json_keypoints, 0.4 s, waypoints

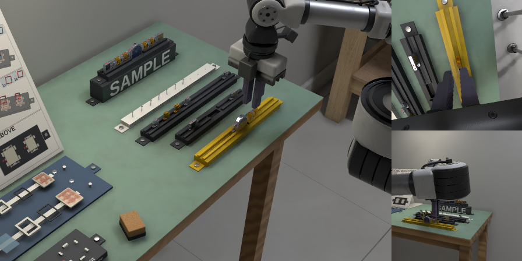R 541 -225 881, 0 -1 -100, -97 24 0, 12. Camera 227 855 1688, 29 -72 -63, -90 -42 7
{"arm": {"points": [540.6, -223.4, 1001.2, 556.1, -228.7, 881.3, 524.9, -221.1, 881.2]}}

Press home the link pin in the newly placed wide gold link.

{"arm": {"points": [544.7, -224.7, 989.5, 560.4, -229.8, 869.5, 529.2, -222.3, 869.4]}}
